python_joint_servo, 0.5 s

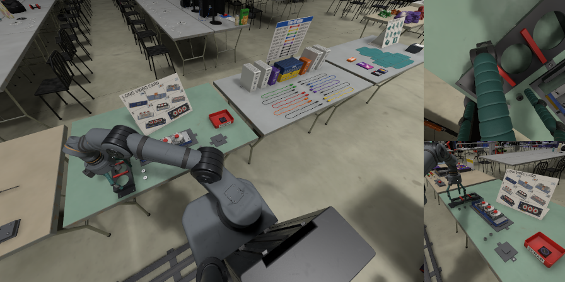R joints -16 -38 68 50 -21 74 -57, 510 442 54, 0 -1 -100, 100 0 0, 128. Torso joints 775. Base. Camera 5 134 800, 53 -28 -81, -46 -89 0
arm.servo_j([-0.272, -0.658, 1.188, 0.867, -0.361, 1.290, -0.999])
arm.gripper.move(0.128)
torso.move(0.775)
base.move(0.000, 0.000, 0.000)

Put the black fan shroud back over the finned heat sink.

arm.servo_j([-0.261, -0.671, 1.210, 0.871, -0.347, 1.253, -0.980])
